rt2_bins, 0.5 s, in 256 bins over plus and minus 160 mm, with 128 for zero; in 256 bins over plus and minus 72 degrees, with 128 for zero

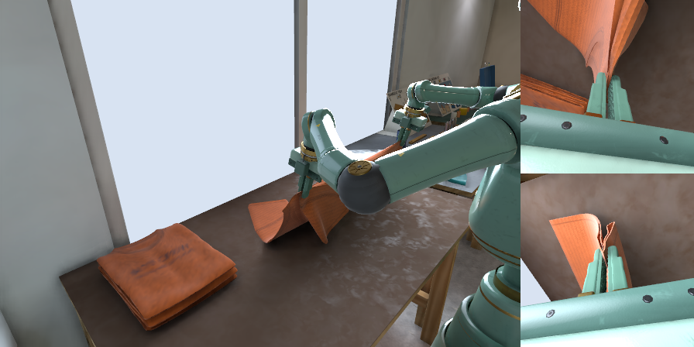R 498 -307 220, 23 0 -97, -97 -1 -23, 5. L 501 305 222, 23 0 -97, -97 -1 -23, 5. Base. Camera -24 945 632, 68 -62 -39, -69 -73 -5

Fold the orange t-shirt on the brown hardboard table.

0 132 128 139 128 126 128 255 132 128 139 128 126 128 255 128 128 128
